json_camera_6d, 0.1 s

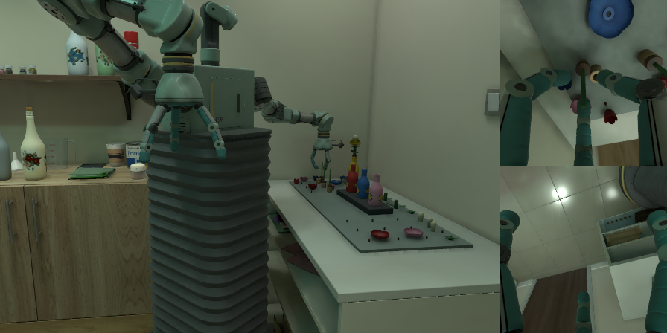R -136 -30 745, -1 98 19, 65 -14 74, 142, tips 0 -82 147, 71 41 147, -71 41 147. L 366 2 1931, -1 98 18, 33 18 -93, 36, tips 0 26 147, 23 -13 147, -23 -13 147. Base. Camera 451, 1 -98 -19
{"right": {"position": [-0.136, -0.030, 0.745], "rotation": [-0.757, -0.128, 0.641, 0.653, -0.137, 0.744], "gripper": 0.142, "thumb": [0.000, -0.082, 0.147], "index": [0.071, 0.041, 0.147], "middle": [-0.071, 0.041, 0.147]}, "left": {"position": [0.366, 0.002, 1.931], "rotation": [0.944, -0.050, 0.326, 0.329, 0.175, -0.928], "gripper": 0.036, "thumb": [0.000, 0.026, 0.147], "index": [0.023, -0.013, 0.147], "middle": [-0.023, -0.013, 0.147]}, "base": [0.000, 0.000, 0.000]}

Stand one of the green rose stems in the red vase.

{"right": {"position": [-0.136, -0.031, 0.745], "rotation": [-0.757, -0.128, 0.641, 0.653, -0.138, 0.744], "gripper": 0.142, "thumb": [0.000, -0.082, 0.147], "index": [0.071, 0.041, 0.147], "middle": [-0.071, 0.041, 0.147]}, "left": {"position": [0.366, 0.037, 1.938], "rotation": [0.944, -0.051, 0.325, 0.329, 0.175, -0.928], "gripper": 0.036, "thumb": [0.000, 0.026, 0.146], "index": [0.023, -0.013, 0.147], "middle": [-0.023, -0.013, 0.147]}, "base": [0.000, 0.000, 0.000]}
